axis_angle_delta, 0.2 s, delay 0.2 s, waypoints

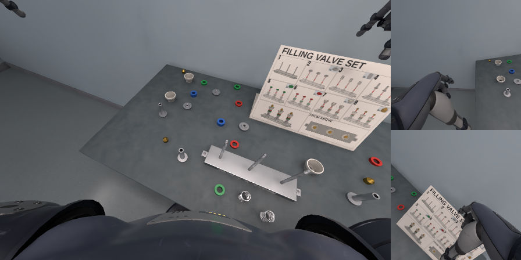R 500 -401 355, 0 0 -100, 99 -17 0, 72, tips 15 -12 123, 15 106 124, 6 43 74, -10 40 66, -21 39 60. L 434 421 398, 7 -22 -97, -99 -16 -4, 72, tips 15 12 123, 15 -105 124, 6 -44 75, -10 -40 67, -21 -38 60. Base. Camera 121 4 504, 55 3 -83, 6 -100 0

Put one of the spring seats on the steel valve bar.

right position: 0.1 0.0 -0.1; rotation: -0.15 -0.97 0.21 0.6; gripper: 7.2; thumb: 0.0 0.0 0.0; index: 0.0 0.0 0.0; middle: 0.0 0.0 0.0; ring: 0.0 0.0 0.0; little: 0.0 0.0 0.0
left position: 1.0 1.1 -4.2; rotation: -0.96 -0.08 0.26 13.6; gripper: 7.2; thumb: 0.0 0.0 0.0; index: 0.0 0.0 0.1; middle: 0.0 -0.1 0.0; ring: 0.0 0.0 0.0; little: 0.1 0.0 0.1
base: 0.0 0.0 0.0
